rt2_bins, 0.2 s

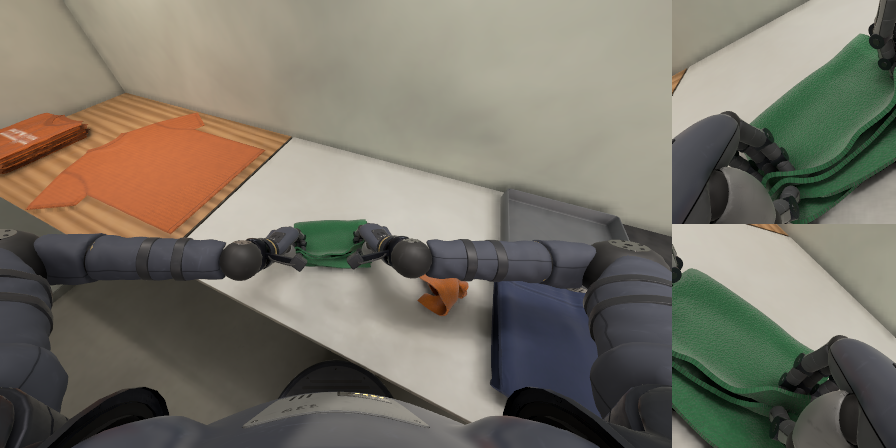R 459 -66 29, 13 20 -97, 96 20 17, 6, tips 17 44 118, 20 62 123, 4 68 124, -13 71 122, -28 73 109. L 447 100 28, 10 -20 -98, -97 20 -14, 11, tips 17 -41 119, 20 -64 123, 4 -69 123, -13 -70 122, -28 -72 109. Base. Head 0 52. Camera 126 0 567, 62 0 -78, 0 -100 0

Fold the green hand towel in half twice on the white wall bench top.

0 130 128 128 130 124 128 255 127 126 130 128 127 128 128 126 128 128 125 128 128 124 128 130 128 128 127 125 128 255 128 126 127 128 131 127 128 131 128 128 131 128 128 131 128 128 128 128 128 128
